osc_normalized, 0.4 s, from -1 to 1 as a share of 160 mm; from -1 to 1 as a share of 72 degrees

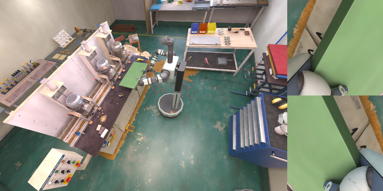R 584 -94 107, 97 18 14, 15 -4 -99, 13, tips 12 31 102, 14 56 104, 3 56 104, -10 54 101. L 585 83 110, 98 -19 9, -10 -1 100, 12, tips 13 -30 102, 19 -54 105, 5 -55 105, -10 -54 101. Base. Camera -199 1129 1515, 32 -45 -83, -92 -37 -15

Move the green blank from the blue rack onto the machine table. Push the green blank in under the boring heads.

[-0.001, 0.027, 0.001, 0.003, -0.009, -0.001, 1.00, 0.000, 0.000, 0.000, -0.002, 0.000, -0.007, -0.003, -0.004, -0.009, -0.006, 0.008, -0.002, 0.001, 0.026, -0.003, 0.000, 0.000, 0.000, 1.00, 0.000, 0.000, 0.000, 0.000, 0.000, 0.000, 0.000, 0.000, 0.000, 0.000, 0.000, 0.000, 0.001, 0.005, 0.003]
